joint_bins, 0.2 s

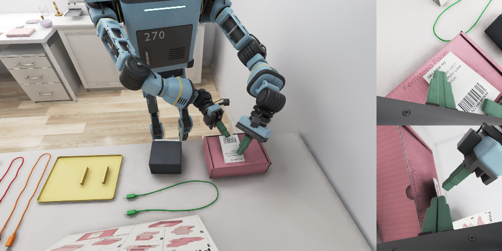R joints 83 -7 -116 69 -13 -75 30, 581 111 101, 98 14 -16, 17 -3 99, 0. L joints 77 18 -53 52 75 -65 -48, 673 122 108, 27 -51 -82, -91 -40 -6, 0. Torso joints 482. Base. Camera 993 -199 693, -63 23 -74, 32 95 1

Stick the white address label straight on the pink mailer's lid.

128 128 128 128 128 128 128 0 125 125 127 125 126 132 127 0 128 128 128 128
